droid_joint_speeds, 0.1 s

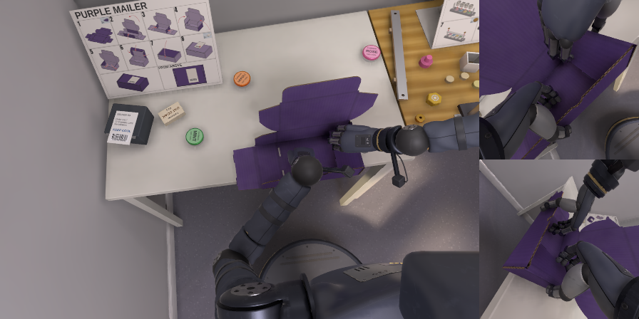R joints 88 42 -124 116 27 -26 23, 473 -88 882, 43 -7 -90, 13 99 -1, 51, tips 16 10 125, 20 76 126, 4 77 125, -12 72 122, -27 74 109. L joints 14 13 -42 115 6 -94 34, 413 45 844, -20 3 -98, -96 19 20, 55, tips 16 -11 124, 19 -81 125, 4 -82 125, -12 -77 122, -28 -79 109. Torso joints 751. Base. Camera 137 198 1772, 35 4 -94, -11 -99 -8

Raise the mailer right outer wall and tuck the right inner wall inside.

[0.03, -0.25, -0.11, 0.00, -0.12, -0.37, -0.20, 0.62, 0.000, 0.000, 0.000, 0.000, 0.000, 0.000, 0.000, 0.000, 0.000, 0.000, 0.000, 0.000, 0.000, 0.000, 0.000, 0.00, 0.00, 0.00, 0.00, 0.00, 0.00, 0.00, 0.45, 0.000, 0.000, 0.000, 0.000, 0.000, 0.000, 0.000, 0.000, 0.000, 0.000, 0.000, 0.000, 0.000, 0.000, 0.000, 0.000, 0.000, 0.000, 0.00]
